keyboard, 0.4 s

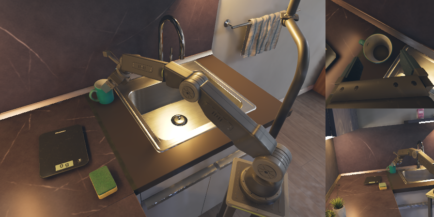R -238 618 863, -67 72 21, 31 0 95, 94. Camera 899, 0 67 74, 100 0 0

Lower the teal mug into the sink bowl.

> a20 f24 w5 i1 q2 j4
